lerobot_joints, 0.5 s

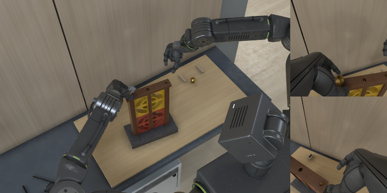R joints 129 34 -110 100 106 -61 78, 521 -44 350, -18 40 -90, 97 -7 -22, 24, tips 13 15 104, 13 65 105, 5 37 63, -8 34 56, -18 33 50. L joints 134 59 -121 118 93 -37 76, 512 125 337, 2 -63 -78, -100 -1 -2, 20, tips 13 -17 104, 11 -63 106, 6 -36 62, -8 -34 55, -18 -33 50. Torso joints 653. Base. Camera -169 422 1304, 53 -28 -80, -52 -85 -5
{"right_j1.pos": 129.3, "right_j2.pos": 34.1, "right_j3.pos": -109.5, "right_j4.pos": 99.9, "right_j5.pos": 105.6, "right_j6.pos": -61.5, "right_j7.pos": 77.8, "right_grip.pos": 29, "right_thumb_x.pos": 12.6, "right_thumb_y.pos": 14.5, "right_thumb_z.pos": 104.4, "right_index_x.pos": 12.9, "right_index_y.pos": 64.7, "right_index_z.pos": 105.0, "right_middle_x.pos": 5.1, "right_middle_y.pos": 36.7, "right_middle_z.pos": 62.8, "right_ring_x.pos": -8.3, "right_ring_y.pos": 33.8, "right_ring_z.pos": 56.1, "right_little_x.pos": -17.9, "right_little_y.pos": 32.8, "right_little_z.pos": 50.4, "left_j1.pos": 134.0, "left_j2.pos": 58.6, "left_j3.pos": -120.6, "left_j4.pos": 118.2, "left_j5.pos": 93.5, "left_j6.pos": -37.4, "left_j7.pos": 76.4, "left_grip.pos": 25, "left_thumb_x.pos": 12.7, "left_thumb_y.pos": -17.3, "left_thumb_z.pos": 104.3, "left_index_x.pos": 11.1, "left_index_y.pos": -63.2, "left_index_z.pos": 106.3, "left_middle_x.pos": 5.6, "left_middle_y.pos": -36.1, "left_middle_z.pos": 62.3, "left_ring_x.pos": -8.2, "left_ring_y.pos": -33.8, "left_ring_z.pos": 55.3, "left_little_x.pos": -18.1, "left_little_y.pos": -32.6, "left_little_z.pos": 49.6, "t1.pos": 652.8, "forward.pos": 0.0, "left.pos": 0.0, "turn_left.pos": 0.0}

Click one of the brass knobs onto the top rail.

{"right_j1.pos": 129.2, "right_j2.pos": 34.2, "right_j3.pos": -109.7, "right_j4.pos": 100.3, "right_j5.pos": 105.3, "right_j6.pos": -61.3, "right_j7.pos": 78.1, "right_grip.pos": 29, "right_thumb_x.pos": 12.6, "right_thumb_y.pos": 14.8, "right_thumb_z.pos": 104.6, "right_index_x.pos": 12.9, "right_index_y.pos": 65.5, "right_index_z.pos": 105.4, "right_middle_x.pos": 5.1, "right_middle_y.pos": 36.7, "right_middle_z.pos": 62.9, "right_ring_x.pos": -8.4, "right_ring_y.pos": 33.6, "right_ring_z.pos": 56.4, "right_little_x.pos": -17.6, "right_little_y.pos": 33.0, "right_little_z.pos": 50.8, "left_j1.pos": 131.8, "left_j2.pos": 56.9, "left_j3.pos": -122.4, "left_j4.pos": 116.0, "left_j5.pos": 92.2, "left_j6.pos": -34.4, "left_j7.pos": 76.2, "left_grip.pos": 16, "left_thumb_x.pos": 12.7, "left_thumb_y.pos": -21.3, "left_thumb_z.pos": 104.3, "left_index_x.pos": 12.5, "left_index_y.pos": -56.5, "left_index_z.pos": 105.6, "left_middle_x.pos": 5.5, "left_middle_y.pos": -37.0, "left_middle_z.pos": 61.6, "left_ring_x.pos": -8.3, "left_ring_y.pos": -33.9, "left_ring_z.pos": 54.6, "left_little_x.pos": -17.6, "left_little_y.pos": -32.6, "left_little_z.pos": 48.8, "t1.pos": 654.4, "forward.pos": -0.1, "left.pos": -0.1, "turn_left.pos": 0.0}
